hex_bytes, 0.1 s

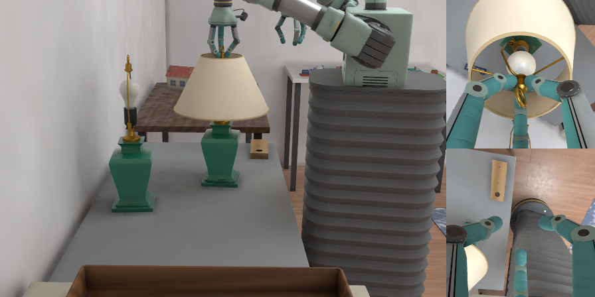R 268 250 2173, 0 100 0, 92 0 -38, 56, tips 0 -36 146, 31 18 147, -31 18 147. L 0 255 1845, 0 100 0, 93 0 -37, 15, tips 0 15 146, 12 -7 146, -15 -9 146. Base. Camera 1421, 0 30 95, 100 -1 0

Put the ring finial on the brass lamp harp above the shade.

8008008008008008009AE8008008008008008008008008008008008008028165FADC9800800800800800800800800800800800800
